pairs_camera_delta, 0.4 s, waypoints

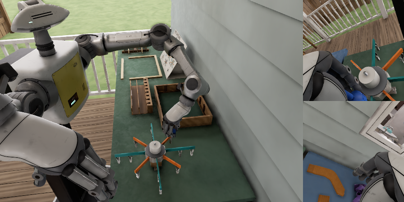R -127 133 342, 4 80 60, 98 7 -16, 104, tips 9 -10 133, 25 112 135, 7 113 135, -11 113 131. L 91 134 922, 5 80 60, 81 -39 45, 22, tips 15 -28 134, 25 -65 136, 6 -67 135, -11 -60 131. Base. Camera 852, -4 -80 -59

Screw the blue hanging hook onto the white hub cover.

R: position x=+0 y=+0 z=+0 rotation rx=-0.1 ry=+0.0 rz=+0.0 | L: position x=-48 y=+25 z=-16 rotation rx=-1.8 ry=-22.4 rz=-15.9 grip=-14 thumb thumb_x=-1 thumb_y=-13 thumb_z=-3 index index_x=-1 index_y=+8 index_z=-3 middle middle_x=+1 middle_y=+4 middle_z=-1 | base forward=+0 left=+0 turn_left=+0.0
